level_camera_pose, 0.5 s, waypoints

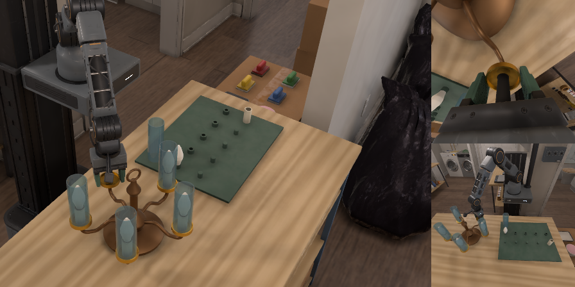R -209 1156 1188, 1 100 0, -94 0 -35, 60. Base. Camera 1259, 6 64 76, 100 -9 0
R448789547501600500406500465060 B500500500

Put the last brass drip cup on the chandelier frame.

R448790547501600499406500465077
